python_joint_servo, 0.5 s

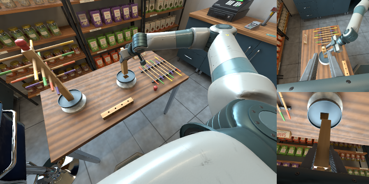R joints 88 53 -94 116 -132 63 -112, 713 -254 989, 67 11 -73, -12 99 4, 36. L joints 99 2 -40 55 -92 100 -26, 702 -94 1341, 6 -64 -76, -99 -10 0, 30. Torso joints 704. Base. Camera 123 -39 1422, 54 -30 -79, -49 -87 0
right.servo_j([1.543, 0.931, -1.640, 2.025, -2.296, 1.096, -1.959])
right.gripper.move(0.036)
left.servo_j([1.731, 0.035, -0.704, 0.968, -1.603, 1.754, -0.448])
left.gripper.move(0.030)
torso.move(0.704)
base.move(0.000, 0.000, 0.000)

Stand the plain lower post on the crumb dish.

right.servo_j([1.506, 0.936, -1.686, 2.028, -2.415, 1.044, -1.940])
right.gripper.move(0.026)
left.servo_j([1.733, 0.034, -0.703, 0.966, -1.603, 1.755, -0.448])
torso.move(0.703)
